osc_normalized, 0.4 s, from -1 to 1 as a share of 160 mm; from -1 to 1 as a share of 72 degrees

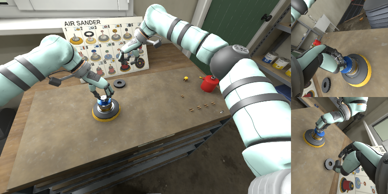R 649 -150 166, 0 1 -100, 18 98 1, 4, tips 14 27 90, 15 51 92, 5 36 62. L 545 -14 104, 0 0 -100, 40 92 0, 14, tips 16 -28 103, 20 -54 105, 4 -55 104. Base. Head -21 36. Camera 196 -32 476, 60 -29 -74, -35 -93 8

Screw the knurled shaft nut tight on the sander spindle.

[0.001, -0.002, -0.001, 0.000, 0.000, 0.000, 0.89, 0.000, 0.000, 0.000, 0.000, 0.000, 0.000, 0.000, 0.000, 0.000, 0.000, -0.001, -0.003, -0.004, -0.001, -0.074, 1.00, 0.002, -0.027, -0.031, -0.007, 0.022, -0.015, -0.001, 0.013, -0.007, 0.000, 0.000, 0.000, 0.000, 0.000]
